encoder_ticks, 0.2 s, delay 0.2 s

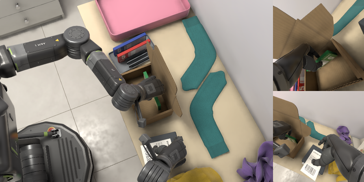R joints 84 43 -53 93 75 -74 42, 603 -151 158, -9 40 -91, 99 17 -2, 40, tips 15 9 125, 15 85 125, 6 43 75, -10 40 66, -21 39 60. L joints 87 15 -74 88 29 -101 65, 621 65 75, 9 26 -96, -98 -14 -13, 1, tips 15 -35 124, 16 -58 125, 7 -45 63, -10 -43 56, -22 -42 51. Torso joints 174. Base. Camera 456 -319 1206, 8 34 -94, 97 -24 0
3003,2533,1448,3108,2896,1203,2529,40,15,9,125,15,85,125,6,43,75,-10,40,66,-21,39,60,3041,2213,1205,3044,2381,901,2783,1,15,-35,124,16,-58,125,7,-45,63,-10,-43,56,-22,-42,51,174,0,0,2048

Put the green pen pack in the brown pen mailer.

3003,2533,1448,3108,2896,1203,2529,40,15,9,125,16,85,125,7,43,74,-10,40,66,-21,39,60,3021,2213,1196,3036,2364,921,2790,2,15,-34,124,16,-59,125,7,-44,63,-11,-43,56,-22,-42,51,174,0,0,2048
